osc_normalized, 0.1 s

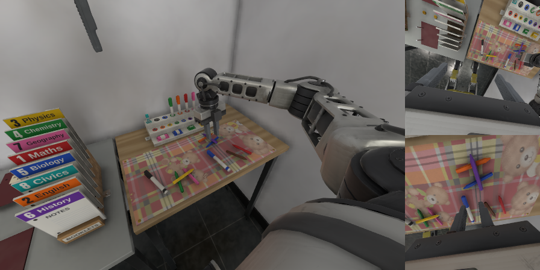R 452 -344 85, -15 -5 -99, 2 -100 5, 28. L 433 -11 420, 0 0 -100, 0 -100 0, 110. Base. Head -36 40. Camera 109 -49 460, 62 -45 -64, -58 -81 0

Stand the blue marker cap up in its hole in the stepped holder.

[-0.083, 0.027, -0.041, 0.012, 0.134, 0.006, 0.50, 0.000, 0.000, 0.000, 0.000, 0.000, 0.000, -1.00, 0.000, 0.000, 0.000, 0.000, 0.000]
